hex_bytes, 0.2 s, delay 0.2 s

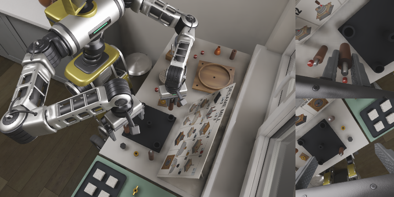R -95 717 341, 0 100 0, -76 0 -65, 110. L 77 912 549, -1 100 0, -99 -1 -17, 23. Base. Camera 1033, -3 85 53, 100 3 0

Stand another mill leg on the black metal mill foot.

80080080080080080000081E803822800800800FFF800800800
